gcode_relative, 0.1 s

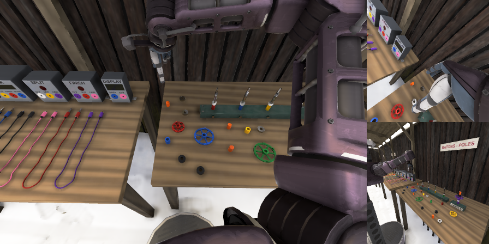R 539 -88 288, 0 0 -100, 100 -4 0, 78, tips 13 -6 104, 20 83 106, 5 85 105, -9 33 56, -18 32 50. Base. Camera 123 -25 557, 58 -20 -79, -33 -95 0

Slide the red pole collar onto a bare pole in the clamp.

G91 G1 X-7.5 Y-18.1 Z-6.4 A0.0 B0.0 C-1.9 S57.7
M100 (thumb) 0.0 3.5 0.1
M100 (index) 0.0 -3.0 0.2
M100 (middle) 0.0 -3.5 0.0
